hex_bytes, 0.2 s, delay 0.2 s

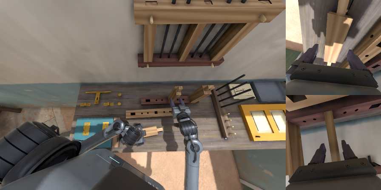R 223 638 189, -3 50 87, -100 -1 -4, 52. L -4 735 -17, 25 97 4, -18 0 98, 94. Base. Camera 812, 0 94 34, 100 0 0

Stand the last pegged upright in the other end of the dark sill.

8008008008008008007237EF7EF90F800800800000800800800
